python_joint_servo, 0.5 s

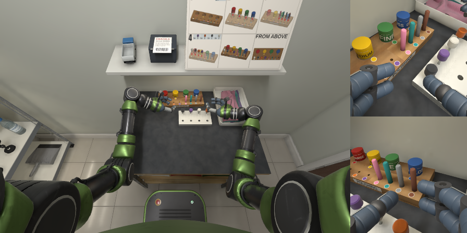R joints 21 9 92 75 -98 23, 629 -209 113, 78 49 -38, 53 -85 0, 22, tips 0 -21 146, 12 19 147, -12 19 147. L joints -1 17 88 66 -104 35, 619 22 115, 48 -66 -58, -81 -59 0, 33, tips 0 26 145, 12 -24 147, -12 -25 147. Torso joints 595. Base. Head 0 57. Camera 103 -1 787, 54 0 -84, 0 -100 0
right.servo_j([0.369, 0.155, 1.599, 1.301, -1.714, 0.405])
right.gripper.move(0.022)
right.move_thumb(0.000, -0.021, 0.146)
right.move_index(0.012, 0.019, 0.147)
right.move_middle(-0.012, 0.019, 0.147)
left.servo_j([-0.019, 0.298, 1.544, 1.157, -1.819, 0.607])
left.gripper.move(0.033)
left.move_thumb(0.000, 0.026, 0.145)
left.move_index(0.012, -0.024, 0.147)
left.move_middle(-0.012, -0.025, 0.147)
torso.move(0.595)
base.move(0.000, 0.000, 0.000)
head.move(-0.001, 1.000)

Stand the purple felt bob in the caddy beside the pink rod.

right.servo_j([0.428, -0.073, 1.868, 1.320, -1.655, 0.440])
right.gripper.move(0.023)
left.servo_j([-0.121, 0.396, 1.371, 1.178, -1.863, 0.482])
